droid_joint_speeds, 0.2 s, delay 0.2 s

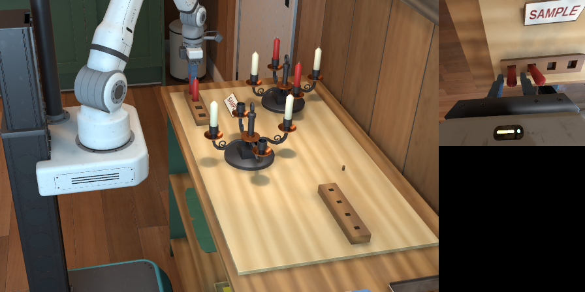R joints -48 30 113 1 38 47, 385 362 92, -1 0 -100, 0 -100 0, 36. Torso joints 489. Base. Camera -6 -1535 998, 22 83 -52, 97 -24 3

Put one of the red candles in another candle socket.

[-0.02, 0.05, 0.01, -0.07, -0.06, 0.03, 0.85, 0.000, 0.000, 0.000, 0.00]
